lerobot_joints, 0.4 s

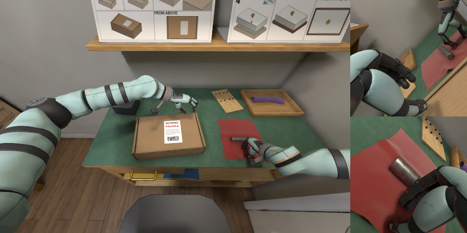R joints 70 95 -106 139 23 -60 122, 366 -326 13, 3 0 -100, 100 -7 3, 22, tips 12 15 105, 18 49 105, 3 50 105. L joints 79 41 -69 91 126 -40 -33, 495 -62 144, 2 -39 -92, -3 92 -39, 29, tips 12 -19 104, 18 -60 105, 3 -60 105. Torso joints 221. Base. Head 0 43. Camera 153 -1 538, 62 0 -79, 0 -100 0
{"right_j1.pos": 69.9, "right_j2.pos": 94.9, "right_j3.pos": -106.4, "right_j4.pos": 138.9, "right_j5.pos": 22.8, "right_j6.pos": -60.0, "right_j7.pos": 122.2, "right_grip.pos": 28, "right_thumb_x.pos": 12.1, "right_thumb_y.pos": 14.7, "right_thumb_z.pos": 105.0, "right_index_x.pos": 17.7, "right_index_y.pos": 49.3, "right_index_z.pos": 105.5, "right_middle_x.pos": 3.4, "right_middle_y.pos": 49.9, "right_middle_z.pos": 105.3, "left_j1.pos": 78.9, "left_j2.pos": 41.5, "left_j3.pos": -69.1, "left_j4.pos": 91.5, "left_j5.pos": 126.0, "left_j6.pos": -40.0, "left_j7.pos": -32.7, "left_grip.pos": 35, "left_thumb_x.pos": 12.4, "left_thumb_y.pos": -18.9, "left_thumb_z.pos": 104.2, "left_index_x.pos": 17.8, "left_index_y.pos": -60.0, "left_index_z.pos": 105.0, "left_middle_x.pos": 3.1, "left_middle_y.pos": -60.2, "left_middle_z.pos": 104.9, "t1.pos": 221.2, "forward.pos": 0.0, "left.pos": 0.0, "turn_left.pos": 0.0, "pan.pos": 0.1, "tilt.pos": 43.0}

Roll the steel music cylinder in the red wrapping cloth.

{"right_j1.pos": 69.8, "right_j2.pos": 94.4, "right_j3.pos": -106.2, "right_j4.pos": 138.1, "right_j5.pos": 22.5, "right_j6.pos": -59.8, "right_j7.pos": 122.3, "right_grip.pos": 17, "right_thumb_x.pos": 13.2, "right_thumb_y.pos": 18.9, "right_thumb_z.pos": 105.0, "right_index_x.pos": 17.7, "right_index_y.pos": 44.7, "right_index_z.pos": 105.4, "right_middle_x.pos": 3.4, "right_middle_y.pos": 45.5, "right_middle_z.pos": 105.3, "left_j1.pos": 78.9, "left_j2.pos": 41.5, "left_j3.pos": -69.1, "left_j4.pos": 91.4, "left_j5.pos": 126.0, "left_j6.pos": -40.1, "left_j7.pos": -32.7, "left_grip.pos": 36, "left_thumb_x.pos": 12.6, "left_thumb_y.pos": -19.5, "left_thumb_z.pos": 104.3, "left_index_x.pos": 17.8, "left_index_y.pos": -59.4, "left_index_z.pos": 105.0, "left_middle_x.pos": 3.1, "left_middle_y.pos": -60.2, "left_middle_z.pos": 104.9, "t1.pos": 221.1, "forward.pos": 0.0, "left.pos": -0.1, "turn_left.pos": 0.0, "pan.pos": -0.1, "tilt.pos": 43.0}
